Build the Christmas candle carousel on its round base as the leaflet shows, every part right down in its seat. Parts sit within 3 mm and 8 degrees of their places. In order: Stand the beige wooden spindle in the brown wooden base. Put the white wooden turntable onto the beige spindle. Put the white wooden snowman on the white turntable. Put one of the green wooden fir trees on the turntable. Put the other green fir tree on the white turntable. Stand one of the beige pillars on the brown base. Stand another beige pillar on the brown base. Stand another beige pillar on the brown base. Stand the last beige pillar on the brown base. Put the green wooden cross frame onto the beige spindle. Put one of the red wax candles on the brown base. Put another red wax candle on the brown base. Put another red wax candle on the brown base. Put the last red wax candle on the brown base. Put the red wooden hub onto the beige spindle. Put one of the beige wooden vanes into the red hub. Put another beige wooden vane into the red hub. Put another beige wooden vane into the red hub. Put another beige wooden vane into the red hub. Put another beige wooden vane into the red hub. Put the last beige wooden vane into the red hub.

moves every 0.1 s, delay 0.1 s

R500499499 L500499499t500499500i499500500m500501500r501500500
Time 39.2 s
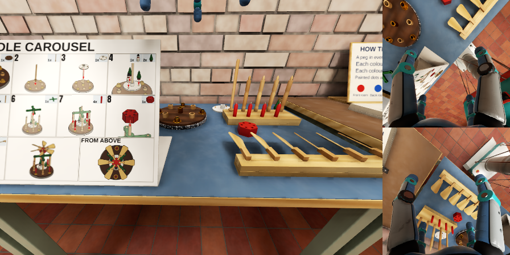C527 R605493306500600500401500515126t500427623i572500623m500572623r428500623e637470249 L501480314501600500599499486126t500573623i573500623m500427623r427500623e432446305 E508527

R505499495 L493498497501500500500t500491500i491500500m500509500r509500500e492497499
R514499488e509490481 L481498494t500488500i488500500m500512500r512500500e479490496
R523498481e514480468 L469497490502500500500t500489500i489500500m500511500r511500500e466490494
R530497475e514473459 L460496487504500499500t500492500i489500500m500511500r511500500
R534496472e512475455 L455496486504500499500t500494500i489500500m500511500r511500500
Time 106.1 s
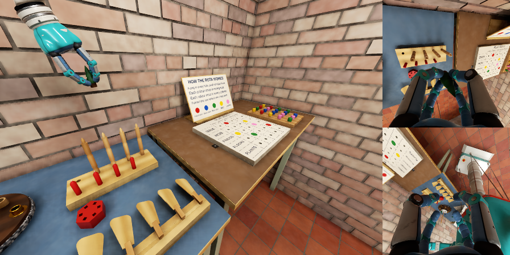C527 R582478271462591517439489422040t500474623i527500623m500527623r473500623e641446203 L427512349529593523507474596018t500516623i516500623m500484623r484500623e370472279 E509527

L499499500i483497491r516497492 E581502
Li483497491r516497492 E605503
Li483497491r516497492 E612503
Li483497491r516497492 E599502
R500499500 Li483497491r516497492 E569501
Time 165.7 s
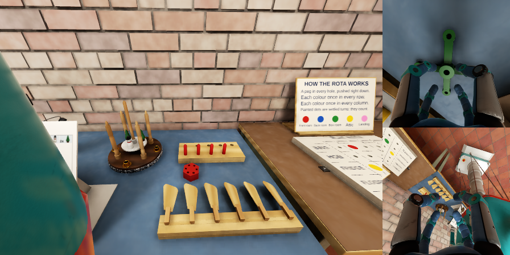C528 R592478212480591537404489475040t500474623i527500623m500527623r473500623e598446123 L345584361488599512599512506052t500533623i533500623m500467623r468500624e386476324 E546528

L500500500
hold
hold
hold
hold
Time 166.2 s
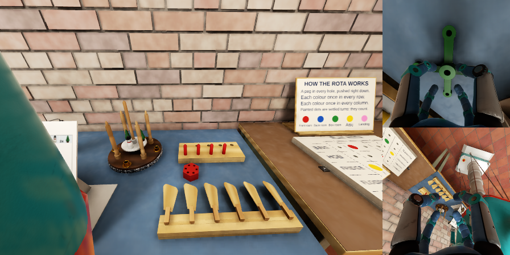C528 R592478212480591537404489475040t500474623i527500623m500527623r473500623e598446123 L345585361488598512599512505052t500533623i533500623m500467623r468500624e386477324 E546528

hold
hold
L501504501500501501500
L502510502t500497500i497500500m500503500r502500500
L502512501501501500500t500495499i493500498m500507498r508500498
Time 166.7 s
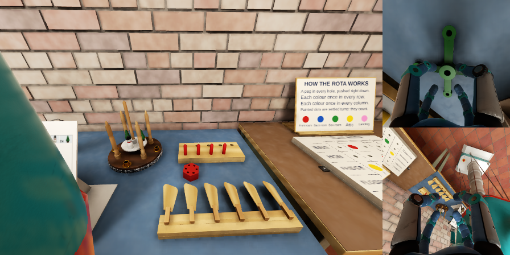C528 R592478212480591537404489475040t500474623i527500623m500527623r473500623e598446123 L345586361487598512599513504052t500533623i533500623m500467623r468500624e386478324 E546528

L501511501t500498500i497500500m500503500r502500500
L500506500
L500502500
Li501500500r499500500
Lt500496500i496500500m500504500r505500500
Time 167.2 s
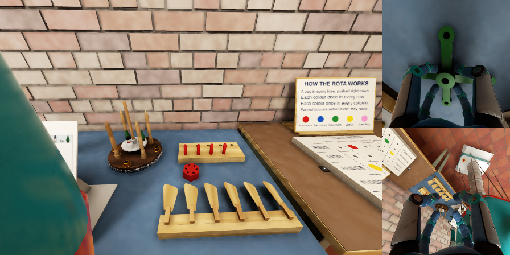C528 R592478212480591537404489475040t500474623i527500623m500527623r473500623e598446123 L345591362487598513599513504045t500530623i529500623m500471623r471500624e386483324 E546528

Lt500495500i495500500m500505500r506500500
Lt500495500i495500500m500505500r506500500
Lt500495500i495500500m500505500r506500500
Lt500495500i495500500m500505500r506500500
Lt500495500i497500500m500503500r501500499
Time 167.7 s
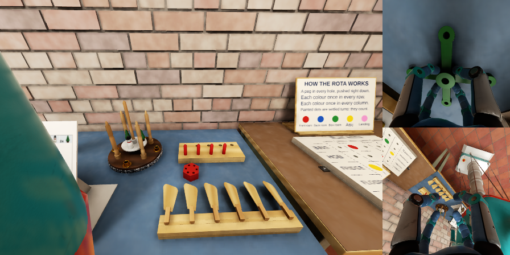C528 R592478212480591537404489475040t500474623i527500623m500527623r473500623e598446123 L345591362487598513599513504035t500524623i525500623m500475623r476500624e386483324 E546528

Lt500496498i493500497m500506497r508500496
Lt500490495i484500493m500516493r517500492
Lt500484491i476500487m500524487r525500487
Lt500484492i475500487m500525487r525500487
hold
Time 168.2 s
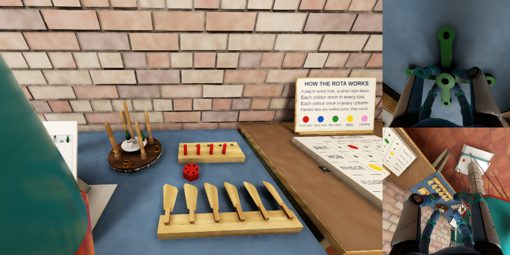C528 R592478212480591537404489475040t500474623i527500623m500527623r473500623e598446123 L345591362487598513599513504031t500521622i523500623m500477623r479500623e386483324 E546528

Lr523500488
hold
Lt500486493
hold
L500497500
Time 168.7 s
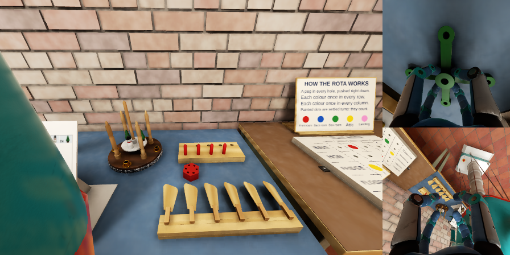C528 R592478212480591537404489475040t500474623i527500623m500527623r473500623e598446123 L345591362487598513599513504030t500521622i523500623m500477623r479500623e386483324 E546528

L501490502
L502480506
L507469514
L513462520
L519458523
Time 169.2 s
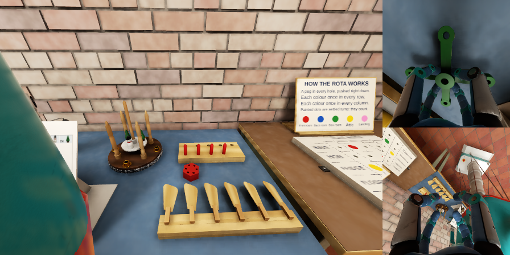C528 R592478212480591537404489475040t500474623i527500623m500527623r473500623e598446123 L347583365487598513599513504030t500521622i523500623m500477623r479500623e387475325 E546528

L523457522
L528458518
L532460514i475499487m501525487r523499488
L536463510499501500500i475499487m501525487r523499488
L540466506i475499487m501525487r523499488
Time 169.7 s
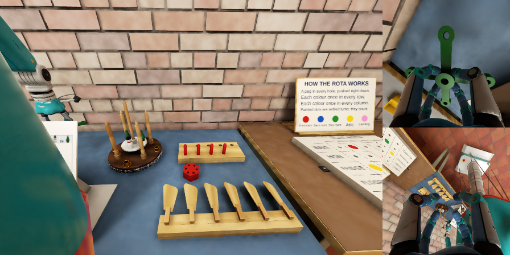C528 R592478212480591537404489475040t500474623i527500623m500527623r473500623e598446123 L361561375487598513599513504030t500521622i523500623m500477623r479500623e390456325 E546528

L543469502i475499487m501525487r523499488
L544471499i475499487m501525487r523499488
L545473496i475498487m501525487r523498488e502479488
L547475494500501500500i475498487m501525487r523498488
L548477493i475498487m501525487r522498489
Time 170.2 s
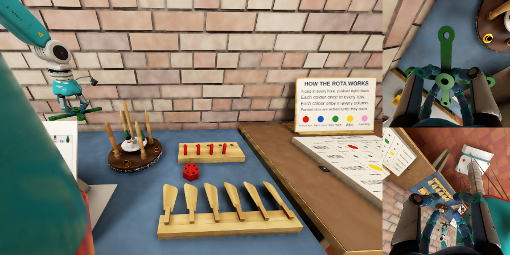C528 R592478212480591537404489475040t500474623i527500623m500527623r473500623e598446123 L385544376487598512599513503030t500521622i523500623m500477623r479500623e392441318 E546528

L547479491i475498487m501525487r522498489
L548480491i475498487m501525487r522498489
L549480491499501499500i475498486m501525486r522498488
L549481491i475498486m502525486r522498488
L549482491i475498487m502525487r522498489
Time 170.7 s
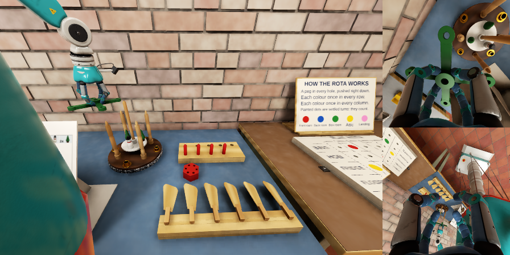C528 R592478212480591537404489475040t500474623i527500623m500527623r473500623e598446123 L412533371487598513599513501030t500521622i523500623m500477623r479500623e395434315 E546528

L548483490500500500500i476498487m502525487r522498488
L545485491i476498487m502525487r522498488
L534493493i476498487m502525487r522498488
L521500496i476498487m502525487r522498489
L509502498500501500500i476498487m502525487r522498489
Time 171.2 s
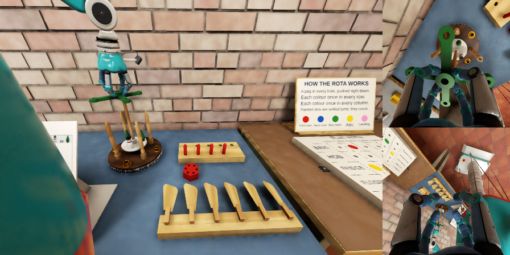C528 R592478212480591537404489475040t500474623i527500623m500527623r473500623e598446123 L436526367487598513599513501030t500521622i523500623m500477623r479500623e395438319 E546528

Li476498487m502525487r522497489
L500500499i475497487m502525487r522497489
Li475497487m502525487r522497489
Li475497487m502525487r522497489
L499499500i475497487m502525487r522497489
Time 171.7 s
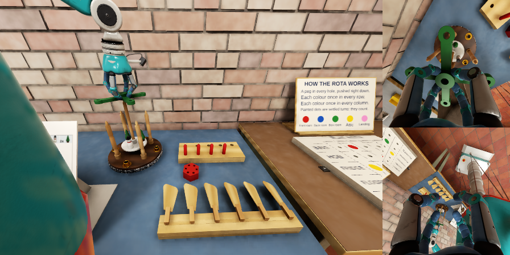C528 R592478212480591537404489475040t500474623i527500623m500527623r473500623e598446123 L439527366487598513599513500030t500521622i523500623m500477623r479500623e395440321 E546528

Li475497487m502525487r522497489
Li475497487m502525487r522497489
Li475497487m502525487r522497489
L500502500499499499500i475497487m502525487r522497489
L500505500499497498500i475497487m502525487r522497489
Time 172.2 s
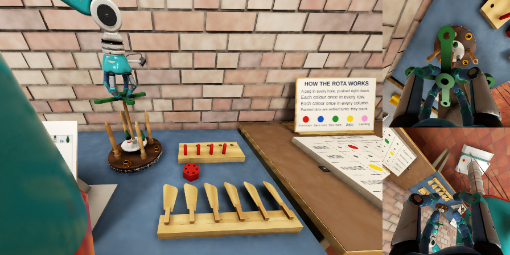C528 R592478212480591537404489475040t500474623i527500623m500527623r473500623e598446123 L438527366487598513599513500030t500521622i523500623m500477623r479500623e395440321 E546528

L500508500i475497487m502525487r522497489
L499509500i475497487m502525487r522497489
L499514500i475497487m502525487r522497489
L500520500i475497487m503525487r522497489
L500523500i475497487m503525487r522497489
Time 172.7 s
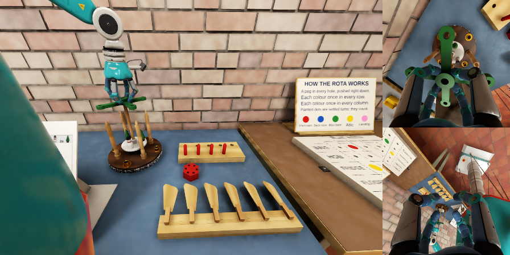C528 R592478212480591537404489475040t500474623i527500623m500527623r473500623e598446123 L438533366488599511599512503030t500521622i523500623m500477623r479500623e395443323 E546528

L500521499500500499500i475497486m503525486r522497489
L500512499i475497486m503525486r522497489
L500504500i475497486m503525486r522497489
Li475497487m503525487r522497490
Li475497487m503525487r522497490
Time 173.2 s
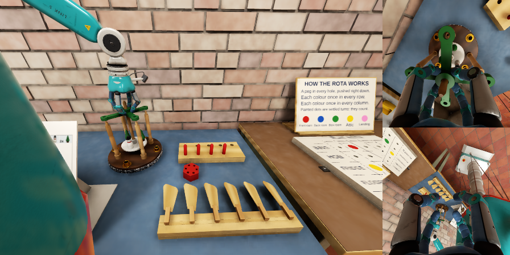C528 R592478212480591537404489475040t500474623i527500623m500527623r473500623e598446123 L438542366489599511599511502030t500521622i523500623m500477622r479500623e395449326 E546528

Li475497487m503525487r522497489
Li475497487m503525487r522497489
Li475497487m503525487r522496489
Li475497487m503525487r522496489
Li475497487m503525487r522496489
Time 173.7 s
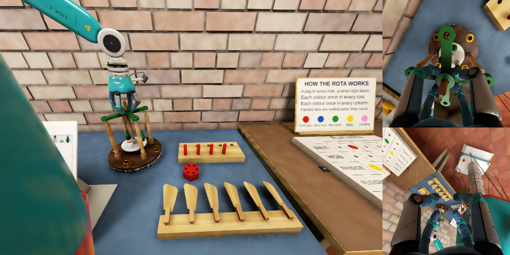C528 R592478212480591537404489475040t500474623i527500623m500527623r473500623e598446123 L438542367489599511599511503030t500521622i523500623m500477623r479500623e395450326 E546528

L500500500499500501500t500487494i475497487m503525487r522496489
L500502500i475496487m503525487r522496489
L500504500499500500500i475496487m503525487r522496489
L499504499i475496487m503526486r522496489
L499504499i475496487m503526486r522496489
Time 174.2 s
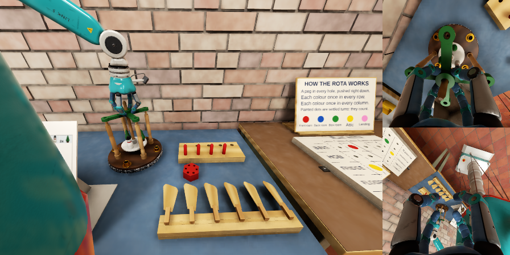C528 R592478212480591537404489475040t500474623i527500623m500527623r473500623e598446123 L439543367488599510599512502030t500521622i523500623m500477623r479500623e395451327 E546528

L500505499i475496487m503526486r522496489
L500505500i475496487m503525486r522496489
L500504500i475496487m503525486r522496489
L500504499i475496487m503526486r522496489
L500504499i475496487m503525486r522496489
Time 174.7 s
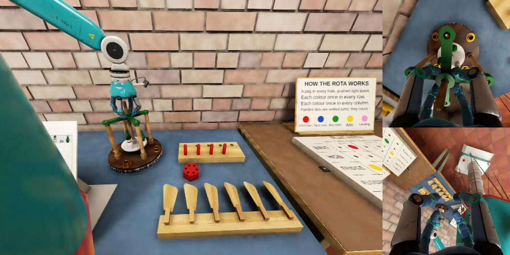C528 R592478212480591537404489475040t500474623i527500623m500527623r473500623e598446123 L438546367488599510599512502030t500521622i523500623m500478622r479500623e395454328 E546528

L499503500i475496487m503525487r522496489
Li475496487m503525487r522496489
Li475496487m503525487r522496489
Li475496487m503525487r522496489
Li475496487m503525487r522496489
Lt500493497i487498494m502514494r511498495
Lt500499500i499500500m500501500r501500500
Lt500502500i501500500m500499500r499500500
Lt500503500i502500500m500498500r497500500
Lt500504500i503500500m500497500r496500500
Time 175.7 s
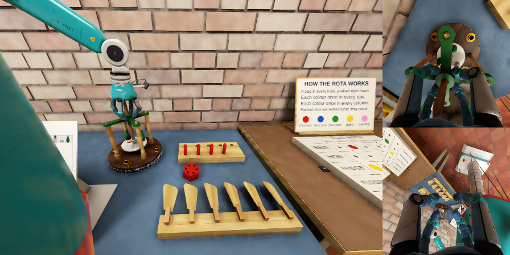C528 R592478212480591537404489475040t500474623i527500623m500527623r473500623e598446123 L438548367488599510599512502033t500522623i525500623m500476623r478500623e395455328 E546528

Lt500505500i505500500m500495500r492500500
Lt500504500r494500500
Lt500503500i503500500
Li501500500
hold
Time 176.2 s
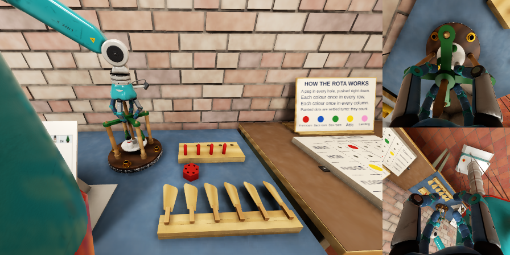C528 R592478212480591537404489475040t500474623i527500623m500527623r473500623e598446123 L438548366488599510599512502045t500529623i530500623m500471623r470500623e395455328 E546528

Lt500501500
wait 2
L500487500
L500475500
L500469499
L500469499t500497500i496500500m500504500r505500500
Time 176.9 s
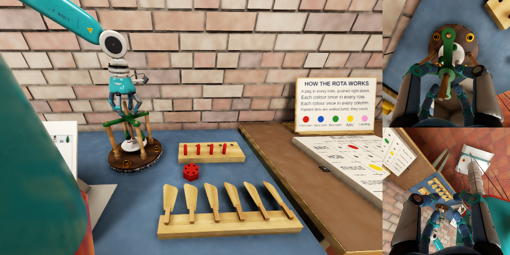C528 R592478212480591537404489475040t500474623i527500623m500527623r473500623e598446123 L439541367488599510599511502046t500530623i530500623m500470623r470500623e395451327 E546528

L501472500500499500500t500496500i495500500m500505500
L506476499500498500500i495500500r506500500
L520482496499494499500t500496501i495500500m500505500r505500500
L535488494499490498500t500496501i496500500m500504500
L543498495499487497500t500499500i497500499m500502499r503500499
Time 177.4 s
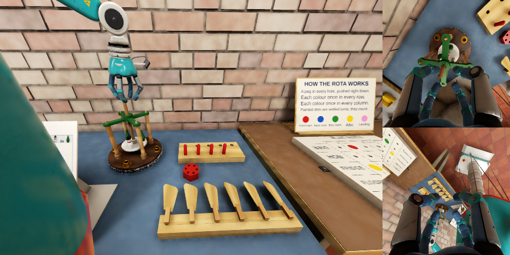C528 R592478212480591537404489475040t500474623i527500623m500527623r473500623e598446123 L445529365489599509599510509035t500525623i524500623m500476623r477500623e395445324 E546528

L546510497499484496500t500493497i489500496m500511496r511500496
L545521497499482496500t500498500i499500500m500501500r501500500
L542528496499481496500
L539533495498481496500t500502501
L537534494499482496500
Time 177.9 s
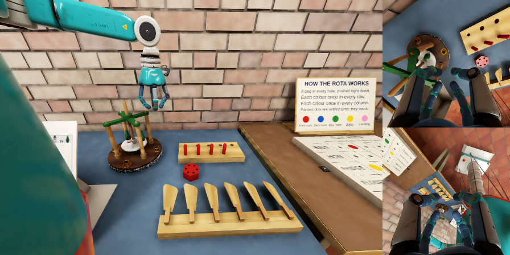C528 R592478212480591537404489475040t500474623i527500623m500527623r473500623e598446123 L469539363494600503591504540028t500521623i520500623m500480622r480500623e403472338 E546528

L535536493499483497500
L534536493499485497500r499500500
L534536493500489497500
L531536493500493498500
L523532494
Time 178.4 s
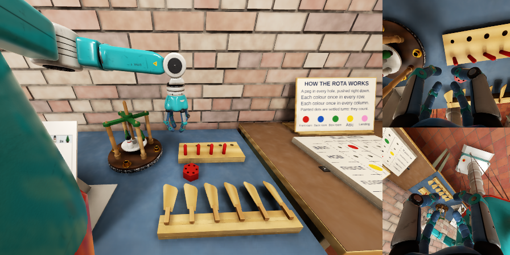C528 R592478212480591537404489475040t500474623i527500623m500527623r473500623e598446123 L489560360499600500577500563030t500522623i521500623m500479623r479500623e418494342 E546528

L514524496
L506512498
L501503499
L500500500
hold
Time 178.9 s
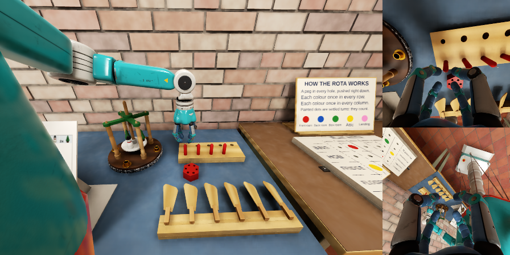C528 R592478212480591537404489475040t500474623i527500623m500527623r473500623e598446123 L494569358499600500576500564030t500522623i521500623m500479623r478500623e425503342 E546528

hold
hold
L499509500501499499500
L498520500r501500500
L498525500t500495498i493500497m500507497r507500497
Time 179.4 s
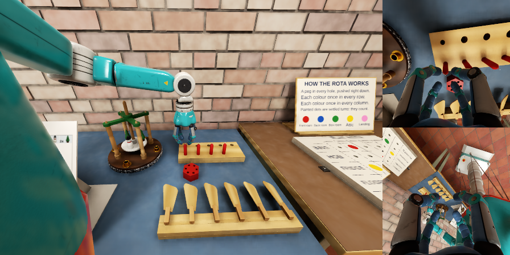C528 R592478212480591537404489475040t500474623i527500623m500527623r473500623e598446123 L494572359500600501576499565030t500522623i521500623m500479623r478500623e425504342 E546528

L500523500t500498500i499500500m500502500r502500500
L500514500t500494498i491500497m500508497r509500497
Lt500489495i484500492m500515492r516500492
Lt500498499i497500499m500503499r503500499
Lt500501502i506500503m500497503r494500503
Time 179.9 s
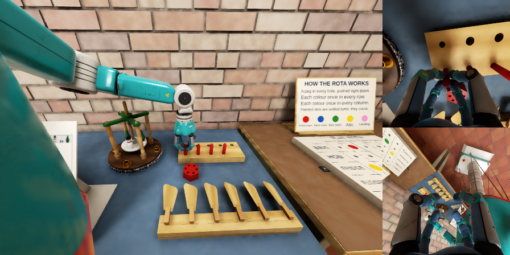C528 R592478212480591537404489475040t500474623i527500623m500527623r473500623e598446123 L494580359500600501576499565011t500513620i512500619m500489619r488500619e427508340 E546528

Lt500503502i502500501m500497502r499500501
Lt500494497i490500495m500508496r510500495
Lt500486493i479500489m500519489r521500488
Lt500501502i505500503m500498503r495500503
Lt500502502i501500501m500499502r500500501
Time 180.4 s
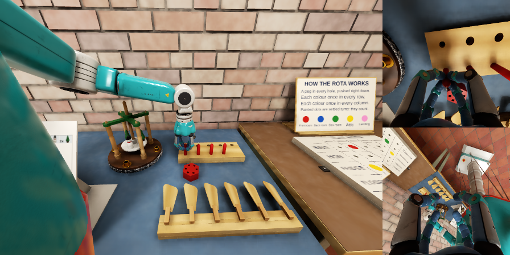C528 R592478212480591537404489475040t500474623i527500623m500527623r473500623e598446123 L494580359500600501576499565009t500512620i511500620m500489619r489500620e427508340 E546528

Lt500495497i491500495m500509495r510500495
Lt500487492i480500488m500519487r520500487
Li481500488
Lm500516489
Li483500489m500516490r517500489
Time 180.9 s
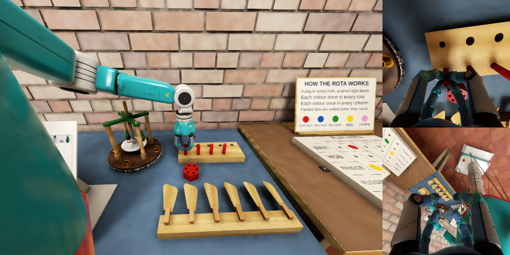C528 R592478212480591537404489475040t500474623i527500623m500527623r473500623e598446123 L494580359500600501576499565008t500512620i511500620m500490620r490500620e426508340 E546528

hold
hold
L500486499
L499473500
L494464502500498500500
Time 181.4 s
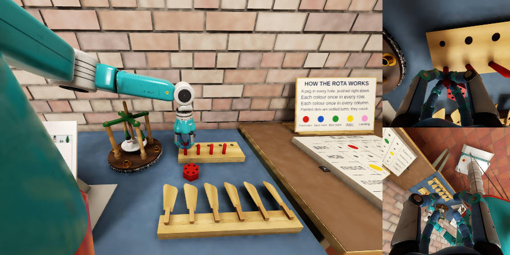C528 R592478212480591537404489475040t500474623i527500623m500527623r473500623e598446123 L494577359500600501576499565008t500512620i511500620m500490620r489500620e426507340 E546528

L489460504500495500500
L484456507500493500500
L479452510500492500500
L475451511499491500500
L473453510499491500500
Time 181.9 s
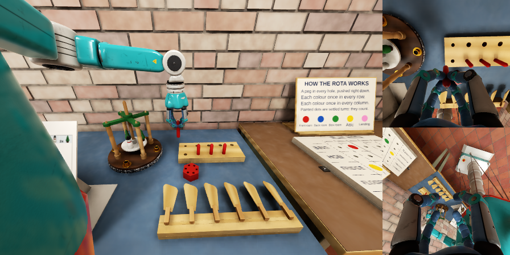C528 R592478212480591537404489475040t500474623i527500623m500527623r473500623e598446123 L486553362501600502568498573008t500512620i511500620m500490620r489500620e418494342 E546528

L471455510499490501500
L470456511500489501500
L467457511500489500500
L463460510500489500500
L458465510499488500500
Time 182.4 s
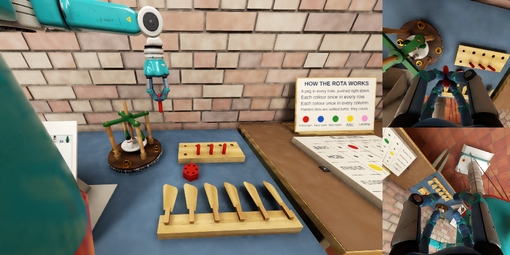C528 R592478212480591537404489475040t500474623i527500623m500527623r473500623e598446123 L469529368500600501552499585008t500512620i511500620m500490620r489500620e405474339 E546528

L455470510499488500500
L451478508500488500500m500515491
L449486506500488500500e495439468
L447496504500488500500e500452472
L447507502500489500500
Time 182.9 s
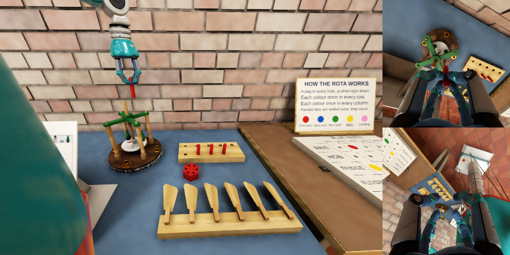C528 R592478212480591537404489475040t500474623i527500623m500527623r473500623e598446123 L443517373500600501531499595008t500512620i511500620m500490620r490500620e396444324 E546528

L451521499500489501500
L458532496500489501500
L467541493500490500500
L475546491500491500500
L482549491500492500500
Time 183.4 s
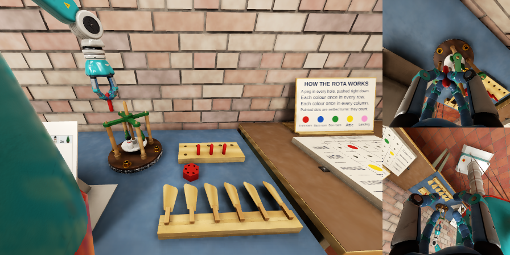C528 R592478212480591537404489475040t500474623i527500623m500527623r473500623e598446123 L420534371500600501512499599008t500512620i511500620m500490620r490500620e396436318 E546528

L487551491500493500500
L492552491
L495551493501499500500
L497545495
L499537497
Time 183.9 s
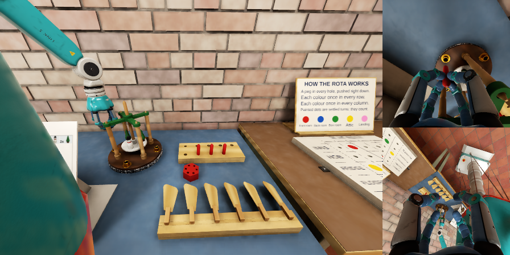C528 R592478212480591537404489475040t500474623i527500623m500527623r473500623e598446123 L415562367500600501503499600008t500512620i511500620m500490620r489500620e393451325 E546528

L500521499
L500506499
hold
L500499499
hold
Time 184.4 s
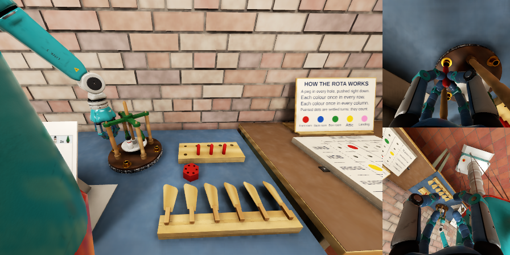C528 R592478212480591537404489475040t500474623i527500623m500527623r473500623e598446123 L415570367500600501504499600008t500512620i511500620m500490620r489500620e392460328 E546528

hold
hold
hold
hold
L499500501501500501500
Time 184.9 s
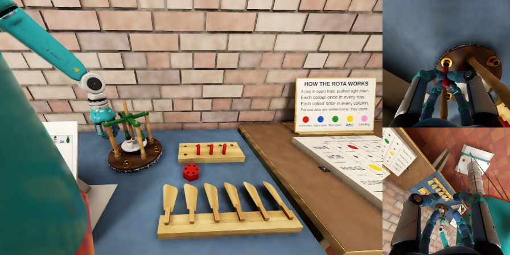C528 R592478212480591537404489475040t500474623i527500623m500527623r473500623e598446123 L415571366500600501504499600008t500512620i511500620m500490620r489500620e392460328 E546528

L499500501504500502500i482500489m500514492
L500501501505500502500
L500501500
L500503499501500500500
L500504500
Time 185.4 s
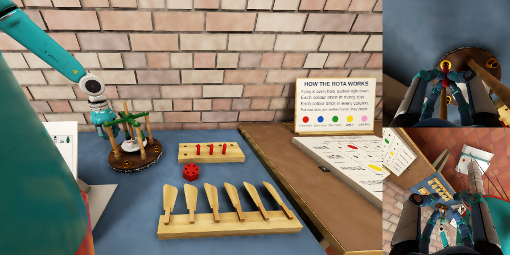C528 R592478212480591537404489475040t500474623i527500623m500527623r473500623e598446123 L415572367497600507504494600008t500512620i511500620m500490620r489500620e392460328 E546528

L500504500
L500504500
L500504500
L500505500
L500505500
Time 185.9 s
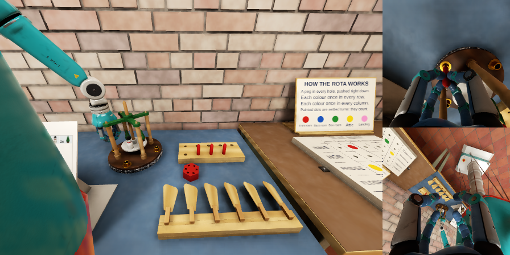C528 R592478212480591537404489475040t500474623i527500623m500527623r473500623e598446123 L415575367498600507504493600008t500512620i511500620m500490620r489500620e392463328 E546528

L499504500
hold
L500500499
hold
hold
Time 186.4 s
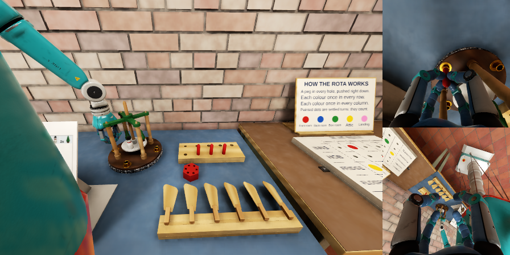C528 R592478212480591537404489475040t500474623i527500623m500527623r473500623e598446123 L415576367498600507504493600008t500512620i511500620m500490620r490500620e392465328 E546528

hold
hold
hold
hold
hold
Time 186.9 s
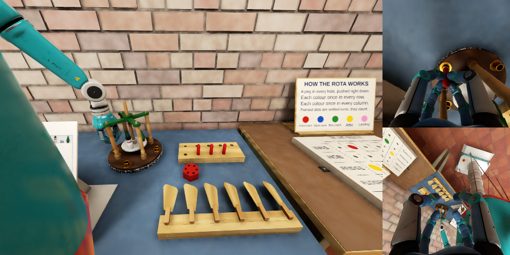C528 R592478212480591537404489475040t500474623i527500623m500527623r473500623e598446123 L415576367498600507504493600008t500512620i511500620m500490620r490500620e392465328 E546528

Lt500493496i487500492m500510495r513500493
Lt500498499i496500498m500503499r504500498
Lt500501500i501500500m500499500r499500500
Lt500502500i502500500m500498500r498500500
hold
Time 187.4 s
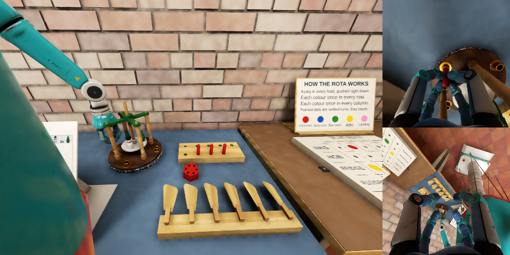C528 R592478212480591537404489475040t500474623i527500623m500527623r473500623e598446123 L415576367498600507504493600011t500513621i513500620m500488620r488500620e392464328 E546528

hold
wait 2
Lt500502500i502500500m500498500r498500500
hold
Lm500497500r497500500
Lt500503502i504500502m500495502r496500502
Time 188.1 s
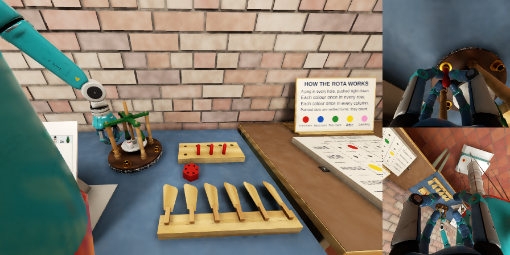C528 R592478212480591537404489475040t500474623i527500623m500527623r473500623e598446123 L415576367498600507504493600016t500516621i515500620m500486620r486500620e392465328 E546528

Lt500504502i505500502m500495502r495500502
Lt500504502i505500502m500495502r495500502
Lt500503501
Li502500501m500497501r497500501
Lt500502500
L500496500i501500501
